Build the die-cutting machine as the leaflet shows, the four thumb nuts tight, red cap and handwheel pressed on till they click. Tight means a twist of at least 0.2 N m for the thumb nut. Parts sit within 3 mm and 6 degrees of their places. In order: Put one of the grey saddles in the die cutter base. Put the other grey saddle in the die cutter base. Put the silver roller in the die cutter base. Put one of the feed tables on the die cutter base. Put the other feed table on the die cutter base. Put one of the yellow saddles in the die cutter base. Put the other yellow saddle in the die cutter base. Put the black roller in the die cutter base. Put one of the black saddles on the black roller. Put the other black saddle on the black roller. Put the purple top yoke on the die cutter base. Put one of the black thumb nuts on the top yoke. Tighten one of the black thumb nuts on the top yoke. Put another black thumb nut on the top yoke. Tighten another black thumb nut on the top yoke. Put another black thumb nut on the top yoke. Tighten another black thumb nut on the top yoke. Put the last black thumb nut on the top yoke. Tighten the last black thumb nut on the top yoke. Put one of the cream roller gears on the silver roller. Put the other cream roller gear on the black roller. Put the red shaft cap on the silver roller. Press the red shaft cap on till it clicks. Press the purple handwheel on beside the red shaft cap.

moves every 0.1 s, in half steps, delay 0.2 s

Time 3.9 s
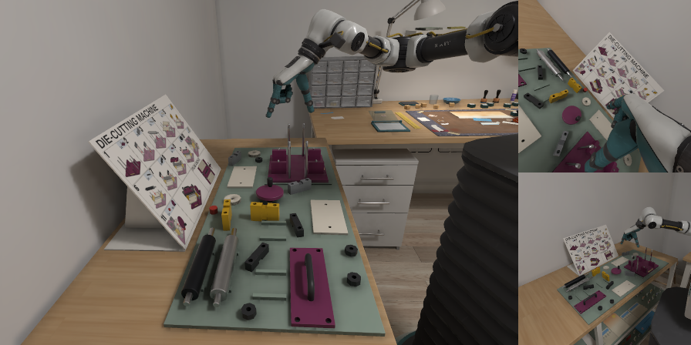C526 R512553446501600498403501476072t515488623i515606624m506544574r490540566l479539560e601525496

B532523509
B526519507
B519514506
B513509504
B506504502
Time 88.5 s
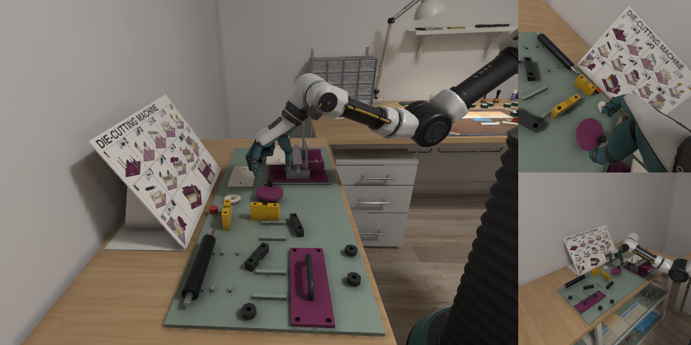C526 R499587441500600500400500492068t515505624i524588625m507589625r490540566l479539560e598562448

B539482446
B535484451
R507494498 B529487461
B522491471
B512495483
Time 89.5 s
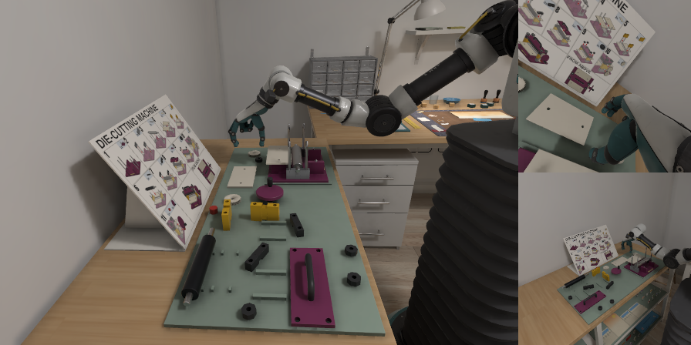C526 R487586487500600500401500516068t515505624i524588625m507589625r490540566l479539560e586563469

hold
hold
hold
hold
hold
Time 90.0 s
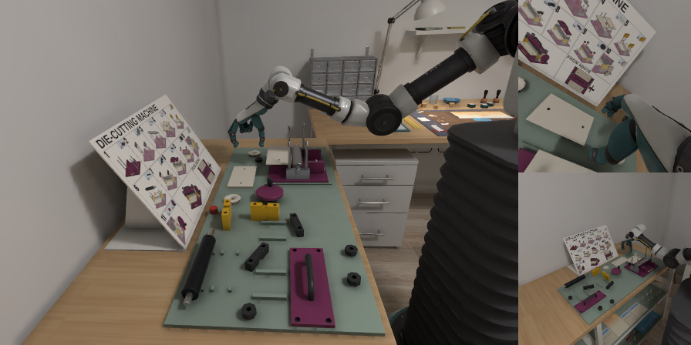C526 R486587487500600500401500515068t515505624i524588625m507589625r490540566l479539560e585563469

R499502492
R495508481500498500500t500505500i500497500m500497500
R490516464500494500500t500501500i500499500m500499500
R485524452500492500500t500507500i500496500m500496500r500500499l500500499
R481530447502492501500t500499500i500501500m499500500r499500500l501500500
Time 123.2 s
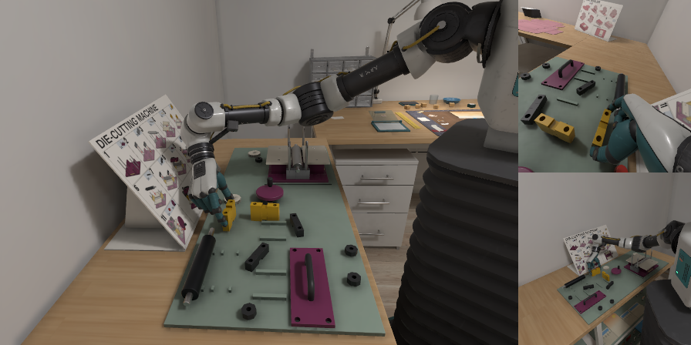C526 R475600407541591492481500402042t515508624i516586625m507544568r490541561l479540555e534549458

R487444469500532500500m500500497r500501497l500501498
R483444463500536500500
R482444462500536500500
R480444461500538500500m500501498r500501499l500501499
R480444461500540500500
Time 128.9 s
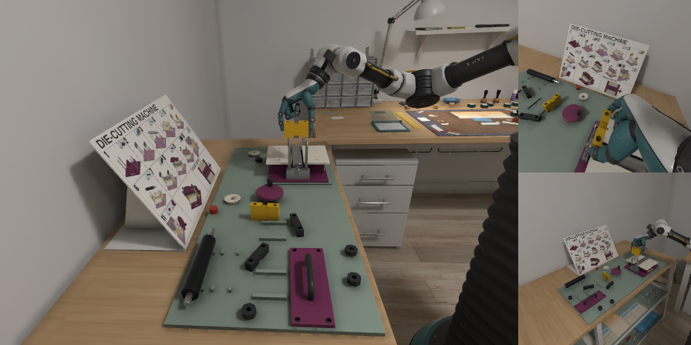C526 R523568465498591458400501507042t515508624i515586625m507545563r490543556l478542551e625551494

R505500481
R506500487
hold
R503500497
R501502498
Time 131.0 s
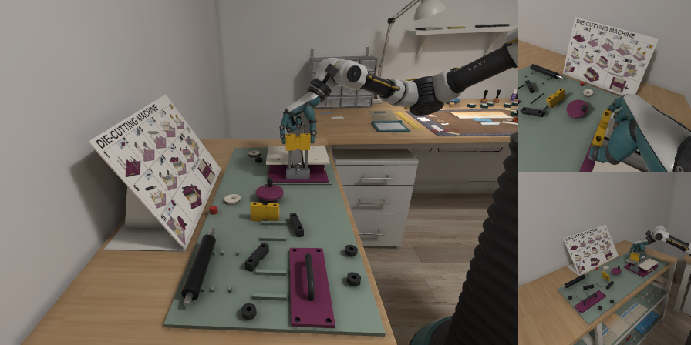C526 R524579461498590457400500505043t515508624i515586625m507545563r490543556l478542551e627558491

R501542498
R503532497
R503522500
R503510500t500530496
R501504498
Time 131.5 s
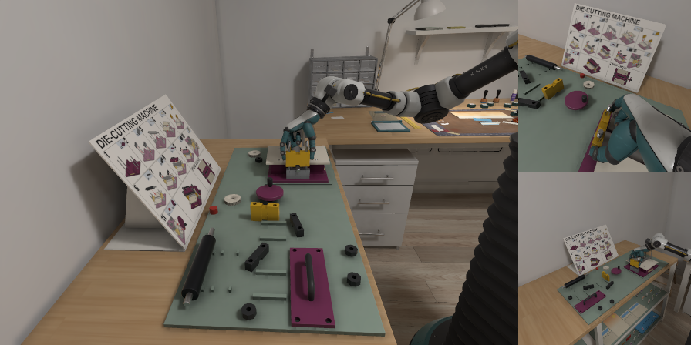C526 R524590461498590457400500505043t515508624i515586625m507545563r490543556l478542551e629562488

hold
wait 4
R502496501
hold
hold
hold
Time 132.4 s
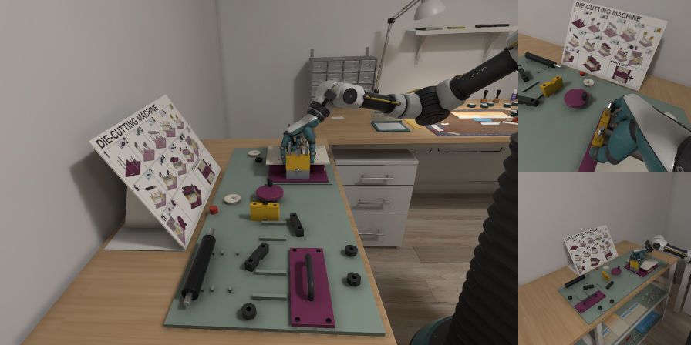C526 R524592461498590457400500505043t515507625i515586625m507545563r490543556l478542551e629562487

Rt500520498i502480498
Rt500505500i500495500
Rt500498500i500501500
Rt500497500i500504500
Rt499494500i500506500m500500501r500500501l500500501
Ri500506500m500499505r500498504l501498503
Ri500503500m500498507r500499503l500499503
Rt500499500m500499507r500498506l501498505
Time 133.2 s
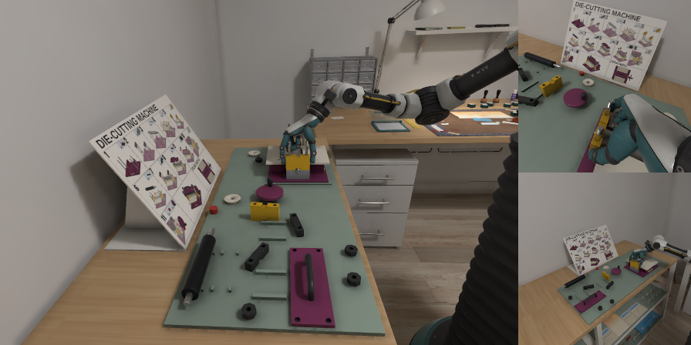C526 R524592462498590457400500505051t515501625i515592625m507545564r490543557l478542552e629562487

R503494497t500501500m500500506r500500504l500499503
R503490497r500500504l500500503
R501482498r500500502l500500502
R503472500m500500501r500500502
R504462498
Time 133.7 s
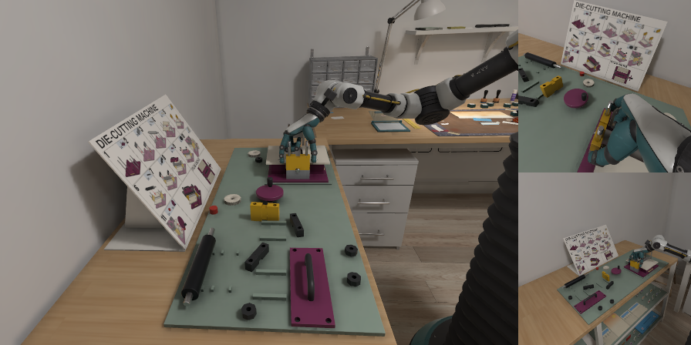C526 R524591461498590457400500505053t515501625i515593625m507543573r490541564l478540557e629562488

R503458497r500499501l501500501
R501454498r500499501
R501456498
R501454498
R501456498
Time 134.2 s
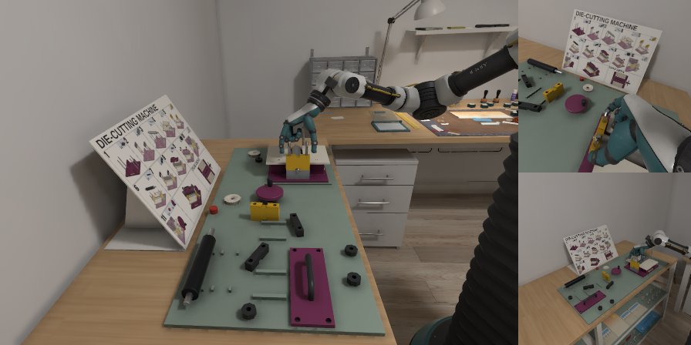C526 R524582461498590457400500505052t515501625i515593625m507543574r490540566l479539559e627558491

R503460497
R504468498
R503478500
R501488498
hold
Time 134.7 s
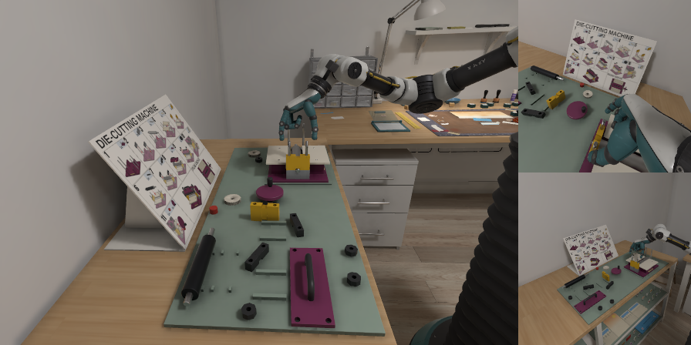C526 R524573462498590457400500505052t515501625i515593625m507543574r490540566l479539559e626554493

hold
hold
hold
R497500488t500497500i500502500
R490506474
R479516452500504500500i500502500
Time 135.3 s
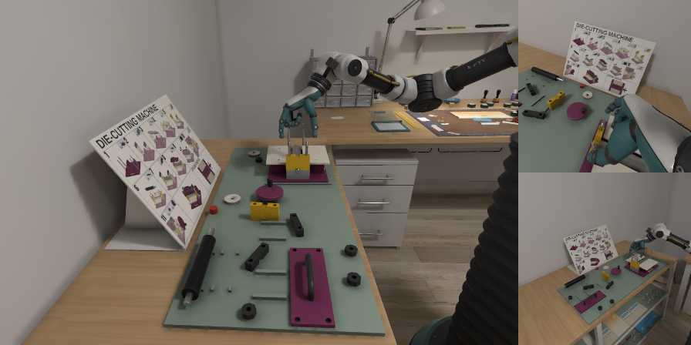C526 R523572461498590457400500505053t515500625i515594625m507543574r490540566l479539559e625555492

R467524435502506501500
R458530418502506501500
R455532410500508500500
R456534405500508500500
R457532407502508501500
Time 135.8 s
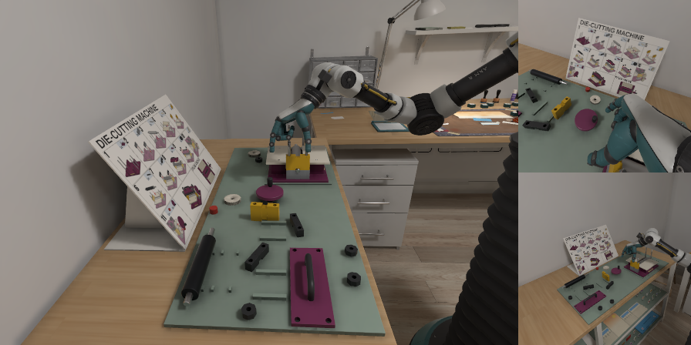C526 R514580443496590457400500510057t515498624i515596625m507543574r490540566l479539559e615567466

R456532408502508501500
R456532411502508501500
R460530416502508501500
R465526426502506501500
R474518446502506501500
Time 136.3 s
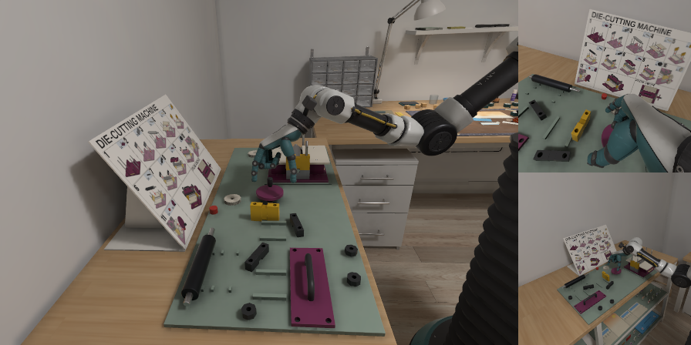C526 R502589420494591458401501516057t515498624i515596625m507543574r490540566l479539559e607567438

R485510467
R496502486
hold
R503496500
hold
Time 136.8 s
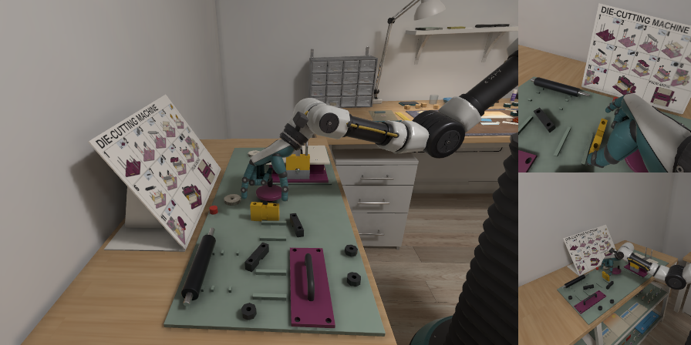C526 R498593411492591459402500519057t515498624i515596625m507543574r490540566l479539559e605565430

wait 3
R503502500
R503512500
R504524498
R504532498
R504532498
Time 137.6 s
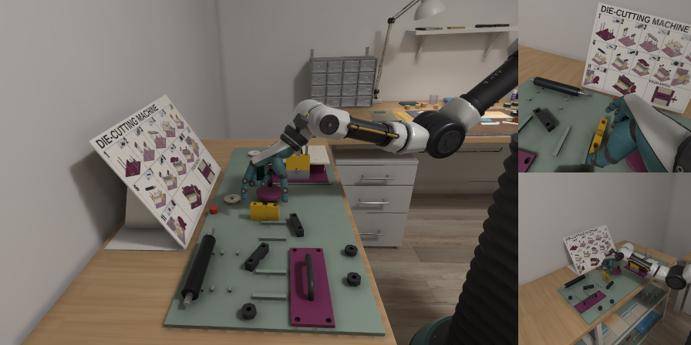C526 R498595412492591459402500519057t515498624i515596625m507543574r490540566l479539559e605565430

R503526500
R501516498
R501506498
R503500497
hold
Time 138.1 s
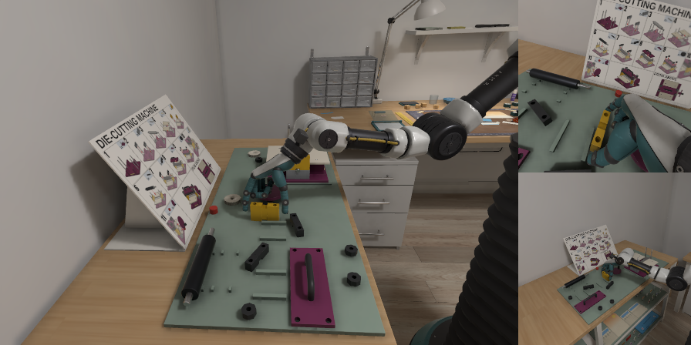C526 R498602411492591459402500519057t515498624i515596625m507543574r490540566l479539559e606566430

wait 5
Rt500504500i500495500
hold
R503496500t500504500i500495500
Rt500504500i500495500
Rt500504500i500495500
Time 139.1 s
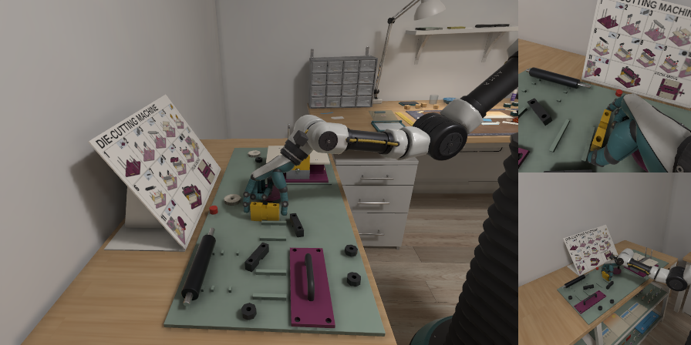C526 R498603411492591459402500519051t515501625i515591625m507543574r490540566l479539559e606566430

Rt500504500i500495500
Rt500504500i500499500
Rt501509500i501490500m500500499r500500499
Rt501520499i502479499m500500497r500500497l500500498
Rt502529497i503470496
R503490500m500500497r500500497l500500497
R503478500t502531496i502470495m500500497r500500497
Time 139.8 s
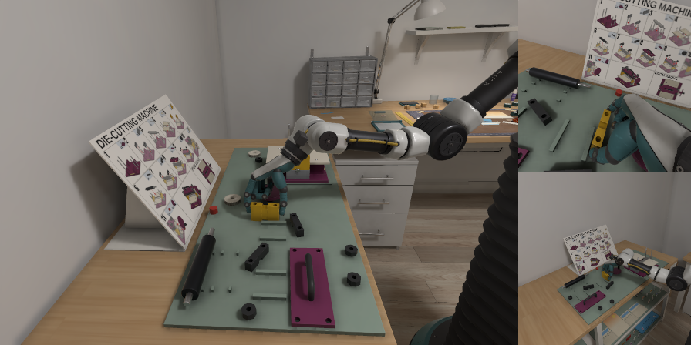C526 R498603411492591459402500519043t515506624i515585626m507543572r491540564l479539558e606566430

R505460507m500500497l501501498
R509440520m500500497r500500497l501501498
R514424537500498500500
R519418553m500500497r499500497l500500498
R523416567498498499500
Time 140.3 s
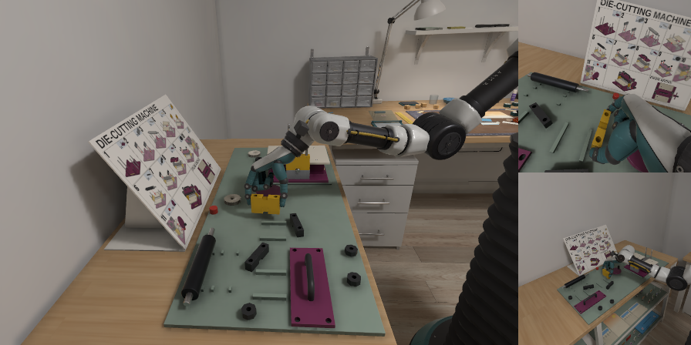C526 R499594414492591459402500519043t515506624i515585626m507543567r491540560l479540554e606566434

R526416573498496499500m500500497r500501498l500500498
R525418574
R525422574
R527434578500498500500m500502499r499501499l500501499
R529448585500496500500
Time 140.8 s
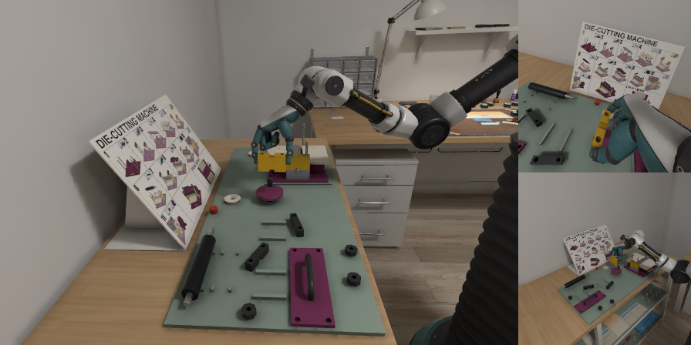C526 R504573433493591458401500517043t515506624i515585626m507543564r491541557l479540552e605563452

R532466595500496500500
R532484600500496500500r500502499
R534494604500496500500
R536496606500496500500
R537494604
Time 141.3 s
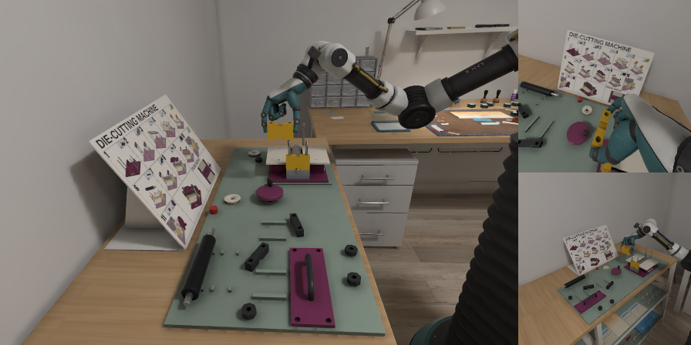C526 R512564458494591458401500514043t515506624i515585626m507545563r490542556l478541551e613556479

R535494603500496500500
R534496604
R536496606500496500500
R535496603
R534496599500498500500
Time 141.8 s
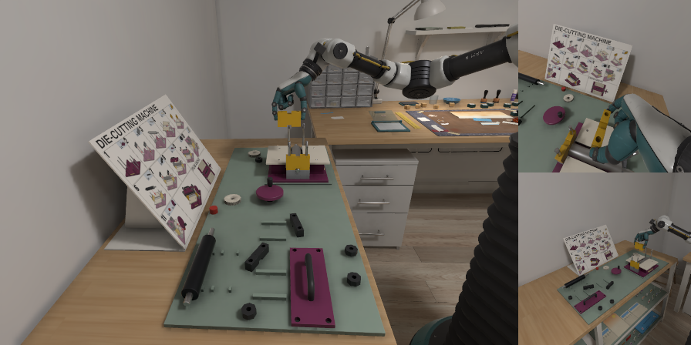C526 R520564486496591458401500511043t515506624i515585626m507545563r490543556l478541551e627538503

R528502584500498500500
R522508562500498500500
R517512537
R509510515
R504506501
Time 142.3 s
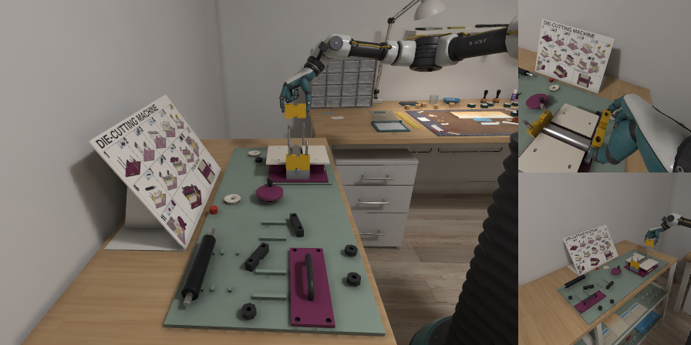C526 R527566508497591458400500508043t515506624i515585626m507545563r490543556l478541551e632526510

hold
hold
hold
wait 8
R505496497
hold
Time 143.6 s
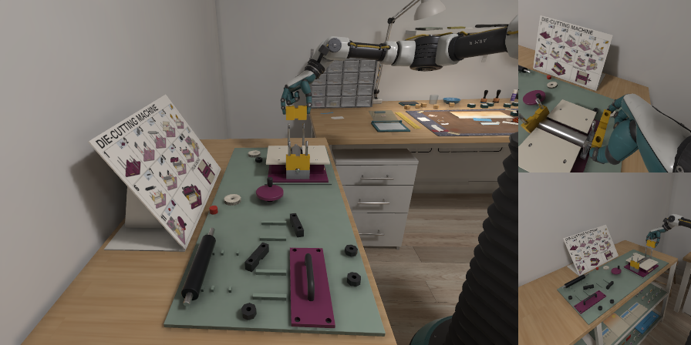C526 R527568509497591458400500508043t515506624i515585626m507545563r490543556l478541551e632527510

hold
hold
R503496490
R502498481
R503498474
R501498473
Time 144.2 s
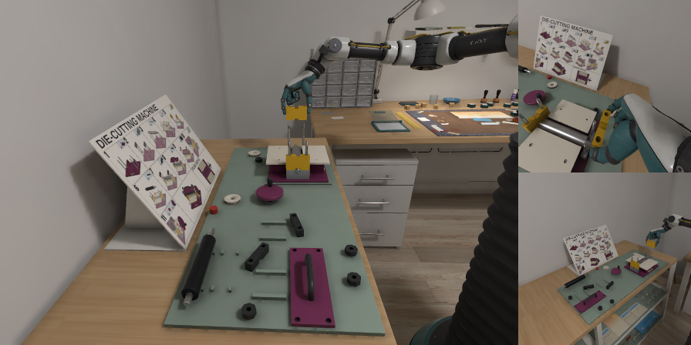C526 R527568508497591458400501508043t515506624i515585626m507545563r490543556l478541551e633526510

R502500478
R502500488
R503500497
R504500498
R504504498
